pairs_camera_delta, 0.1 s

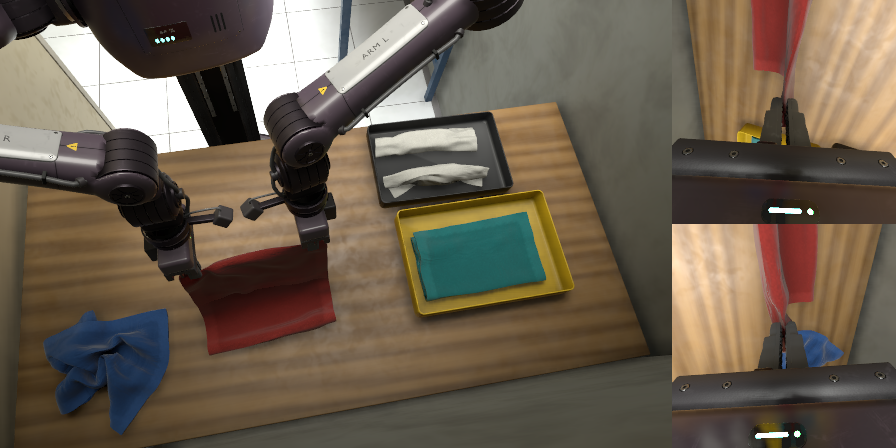R -249 80 805, 3 55 84, 25 81 -54, 4. L -43 31 829, 3 55 83, -25 -80 54, 4. Base. Camera 1012, 3 -33 -94

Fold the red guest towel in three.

R: position x=-9 y=-19 z=+31 rotation rx=+0.2 ry=-0.1 rz=+0.0 grip=-4 | L: position x=-8 y=-19 z=+32 rotation rx=+0.2 ry=+0.1 rz=+0.0 grip=-4 | base forward=+0 left=+0 turn_left=+0.0
